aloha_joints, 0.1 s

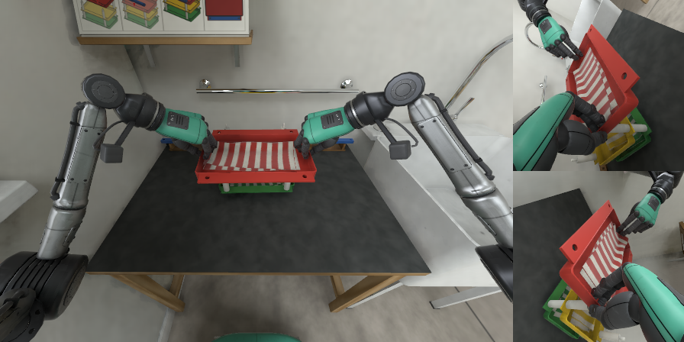R joints 57 41 -27 108 79 -83 -56, 538 -138 232, 43 2 -90, -3 100 1, 0, tips 15 40 124, 25 53 126, 6 53 125, -10 43 56, -22 42 51. L joints 48 28 -13 111 65 -96 -55, 533 147 232, 42 2 -91, -6 100 -1, 0, tips 15 -43 124, 24 -56 126, 6 -57 124, -10 -42 56, -22 -42 50. Torso joints 200. Base. Head 0 33. Camera 167 0 512, 73 0 -68, 0 -100 0
[0.844, 0.489, -0.219, 1.940, 1.140, -1.679, -0.962, 0.00, 0.015, -0.043, 0.124, 0.024, -0.056, 0.126, 0.006, -0.057, 0.124, -0.010, -0.042, 0.056, -0.022, -0.042, 0.050, 0.986, 0.723, -0.470, 1.890, 1.383, -1.454, -0.976, 0.00, 0.015, 0.040, 0.124, 0.025, 0.053, 0.126, 0.006, 0.053, 0.125, -0.010, 0.043, 0.056, -0.022, 0.042, 0.051, 0.200, 0.000, 0.000, 0.000, 0.001, 0.574]

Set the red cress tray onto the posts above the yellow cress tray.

[0.845, 0.489, -0.219, 1.941, 1.140, -1.680, -0.962, 0.01, 0.017, -0.060, 0.117, 0.022, -0.047, 0.123, 0.006, -0.051, 0.122, -0.011, -0.042, 0.057, -0.021, -0.041, 0.051, 0.987, 0.724, -0.470, 1.890, 1.384, -1.457, -0.978, 0.00, 0.016, 0.056, 0.118, 0.021, 0.041, 0.121, 0.006, 0.048, 0.123, -0.010, 0.043, 0.056, -0.021, 0.041, 0.051, 0.200, 0.010, 0.000, 0.002, 0.002, 0.574]
